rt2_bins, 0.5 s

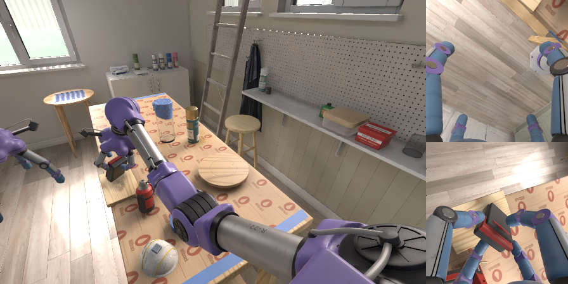R 843 -161 1046, 42 17 -89, 38 -93 0, 71, tips 0 -45 178, 36 0 176, 1 46 178, -37 0 176. L 767 121 1131, 0 4 -100, -28 -96 -4, 195, tips 0 110 179, 110 0 179, 0 -110 179, -110 0 179. Camera 90 -56 1551, 66 -52 -54, -62 -78 0

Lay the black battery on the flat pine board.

0 105 129 108 127 132 90 182 128 127 129 129 128 129 128 129 129 128 128 128 128 128 128 128 128 128 0 128 128 128 128 128 128 128 128 128 128 128 128
